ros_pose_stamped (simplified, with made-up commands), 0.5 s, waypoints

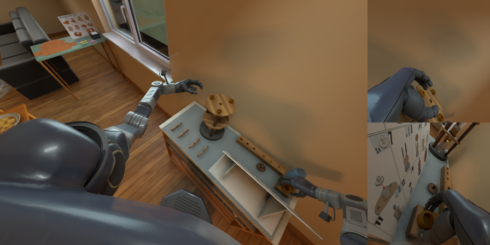R 410 -468 67, 0 0 -100, 56 83 0, 50, tips 14 14 124, 24 79 125, 6 79 126, -10 40 66, -22 39 59. L 639 169 379, -21 -98 0, -98 21 0, 44, tips 14 -17 124, 24 -76 125, 6 -76 126, -10 -41 66, -21 -39 59. Base. Head 23 55. Camera 101 27 840, 53 23 -82, 39 -92 0
right_pose: {position: {x: 0.4104, y: -0.4683, z: 0.0665}, orientation: {x: -0.290, y: -0.957, z: 0.001, w: 0.000}}
right_gripper: {position: 0.0502}
right_thumb: {thumb_x: 0.0145, thumb_y: 0.0141, thumb_z: 0.1242}
right_index: {index_x: 0.0235, index_y: 0.0794, index_z: 0.1255}
right_middle: {middle_x: 0.0060, middle_y: 0.0794, middle_z: 0.1256}
right_ring: {ring_x: -0.0097, ring_y: 0.0405, ring_z: 0.0659}
right_little: {little_x: -0.0216, little_y: 0.0393, little_z: 0.0592}
left_pose: {position: {x: 0.6388, y: 0.1692, z: 0.3792}, orientation: {x: 0.445, y: -0.549, z: 0.445, w: 0.551}}
left_gripper: {position: 0.0438}
left_thumb: {thumb_x: 0.0145, thumb_y: -0.0175, thumb_z: 0.1240}
left_index: {index_x: 0.0237, index_y: -0.0762, index_z: 0.1253}
left_middle: {middle_x: 0.0064, middle_y: -0.0763, middle_z: 0.1256}
left_ring: {ring_x: -0.0096, ring_y: -0.0405, ring_z: 0.0657}
left_little: {little_x: -0.0214, little_y: -0.0393, little_z: 0.0594}
base: {forward: 0.0000, left: 0.0000, turn_left: 0.000}
head: {pan: 0.403, tilt: 0.958}

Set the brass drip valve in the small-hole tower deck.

right_pose: {position: {x: 0.4104, y: -0.4683, z: 0.0666}, orientation: {x: -0.291, y: -0.957, z: 0.001, w: 0.001}}
right_gripper: {position: 0.0376}
right_thumb: {thumb_x: 0.0153, thumb_y: 0.0208, thumb_z: 0.1242}
right_index: {index_x: 0.0235, index_y: 0.0726, index_z: 0.1255}
right_middle: {middle_x: 0.0060, middle_y: 0.0712, middle_z: 0.1256}
right_ring: {ring_x: -0.0098, ring_y: 0.0405, ring_z: 0.0656}
right_little: {little_x: -0.0207, little_y: 0.0386, little_z: 0.0593}
left_pose: {position: {x: 0.6385, y: 0.1691, z: 0.3793}, orientation: {x: 0.445, y: -0.548, z: 0.445, w: 0.551}}
left_gripper: {position: 0.0437}
left_thumb: {thumb_x: 0.0146, thumb_y: -0.0176, thumb_z: 0.1241}
left_index: {index_x: 0.0237, index_y: -0.0762, index_z: 0.1252}
left_middle: {middle_x: 0.0064, middle_y: -0.0764, middle_z: 0.1256}
left_ring: {ring_x: -0.0097, ring_y: -0.0406, ring_z: 0.0656}
left_little: {little_x: -0.0209, little_y: -0.0391, little_z: 0.0594}
base: {forward: -0.0002, left: -0.0001, turn_left: 0.000}
